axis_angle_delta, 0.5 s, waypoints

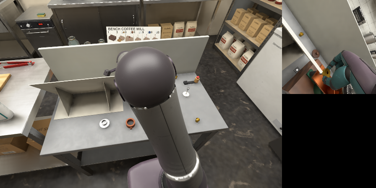R 600 110 948, 5 -28 -96, 98 19 0, 11, tips 15 27 124, 15 63 125, 6 45 62, -10 43 56, -22 42 51. Base. Head -9 50. Camera 18 143 1483, 63 -10 -77, -15 -99 0

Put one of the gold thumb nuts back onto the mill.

position: 0.0 0.0 -1.2; rotation: -0.12 0.15 0.98 0.5; gripper: 0.0; thumb: 0.2 2.1 -0.6; index: 0.3 -1.9 -0.7; ring: 0.0 0.0 0.0; little: 0.0 0.0 0.0
base: 0.0 0.0 0.0
